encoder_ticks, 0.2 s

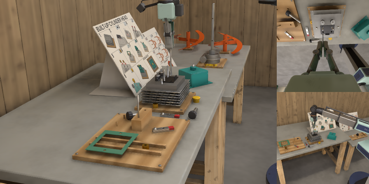R joints -50 101 168 161 1 -102 -131, 543 594 205, -2 0 -100, 1 -100 0, 4. Torso joints 604. Base. Camera 205 1755 446, 35 -88 -32, -94 -35 -4
1479,3197,168,161,2059,890,562,4,604,0,0,2048

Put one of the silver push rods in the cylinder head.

1476,3185,165,159,2048,907,562,0,604,0,0,2048
